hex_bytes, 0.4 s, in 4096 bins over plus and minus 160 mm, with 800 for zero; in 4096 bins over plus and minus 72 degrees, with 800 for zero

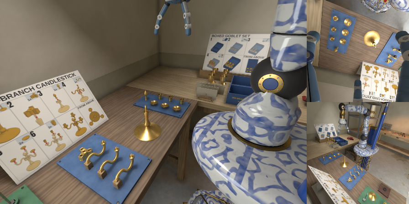R 91 44 628, 0 100 0, -65 0 -76, 142, tips 0 -82 147, 71 41 147, -71 41 147. Base. Camera 1274, -2 50 87, 100 5 0

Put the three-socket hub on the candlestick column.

78596891F7FF8018390A38008668007A77CD8008597CD8008027FC800
